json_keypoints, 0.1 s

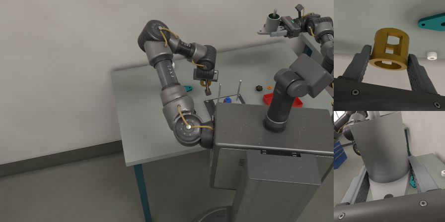R 681 -61 355, -34 94 0, 94 34 0, 58. L 560 212 149, 64 -3 -77, 4 100 0, 56. Base. Camera -578 223 1172, 66 11 -74, 12 -99 -4
{"right": {"points": [722.4, -174.0, 355.2, 644.6, -74.8, 355.5, 717.7, -48.0, 355.4]}, "left": {"points": [484.0, 214.6, 241.1, 562.0, 249.3, 148.6, 558.7, 173.8, 148.4]}, "base": [0.0, 0.0, 0.000]}

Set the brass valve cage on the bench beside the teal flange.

{"right": {"points": [720.8, -173.8, 357.3, 647.2, -73.0, 357.9, 711.6, -49.3, 357.9]}, "left": {"points": [493.2, 247.3, 186.1, 574.0, 270.7, 94.2, 565.5, 204.5, 94.2]}}
